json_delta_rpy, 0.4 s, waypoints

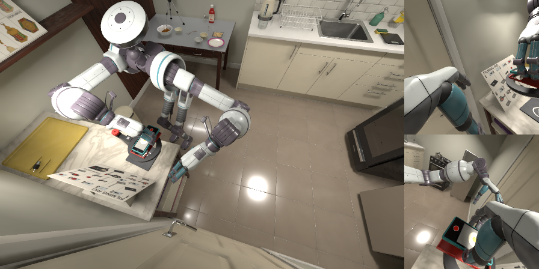R 492 382 1207, -10 8 -99, -16 98 10, 67, tips 21 15 153, 34 102 155, 8 102 154. L 498 623 1191, 26 -34 -90, -95 7 -30, 119, tips 22 14 152, 30 -129 153, 6 -130 155. Base. Camera 609 817 1826, -40 -30 -87, -56 83 -3

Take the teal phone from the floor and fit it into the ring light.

{"right": {"position": {"x": 5.4, "y": -3.9, "z": -14.4}, "rotation": {"roll": 0.4, "pitch": -0.3, "yaw": 0.5}, "grip": 0.44, "thumb": {"thumb_x": 1.2, "thumb_y": 29.0, "thumb_z": -4.9}, "index": {"index_x": -1.0, "index_y": -15.0, "index_z": -1.2}, "middle": {"middle_x": -0.4, "middle_y": -15.9, "middle_z": -3.1}}, "left": {"position": {"x": -0.1, "y": -0.4, "z": -0.5}, "thumb": {"thumb_x": 0.2, "thumb_y": -0.6, "thumb_z": -0.1}, "index": {"index_x": -0.1, "index_y": 0.2, "index_z": 0.1}, "middle": {"middle_x": -0.2, "middle_y": -0.4, "middle_z": -0.4}}, "base": {"forward": -0.1, "left": 0.1, "turn_left": 0.0}}
